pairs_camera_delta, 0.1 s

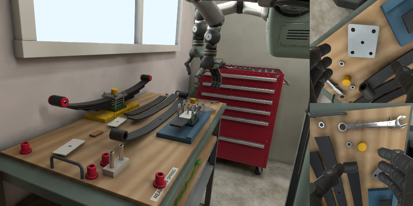R 232 -174 1285, -4 97 26, 91 14 -39, 54, tips 0 -37 145, 23 35 146, 0 35 147, -23 35 147. L 260 -89 1136, -6 97 26, -89 7 -46, 96, tips 0 58 145, 23 -56 147, 0 -56 147, -23 -56 147. Base. Camera 343, 5 -96 -26

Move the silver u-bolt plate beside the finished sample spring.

R: position x=+0 y=+0 z=-1 grip=+1 thumb thumb_x=+0 thumb_y=+0 thumb_z=+0 index index_x=+0 index_y=+1 index_z=+0 middle middle_x=+0 middle_y=+1 middle_z=+0 | L: position x=-1 y=+13 z=+1 grip=-1 thumb thumb_x=+0 thumb_y=+0 thumb_z=+0 index index_x=+0 index_y=-1 index_z=+0 middle middle_x=+0 middle_y=+0 middle_z=+0 ring ring_x=+0 ring_y=+0 ring_z=+0
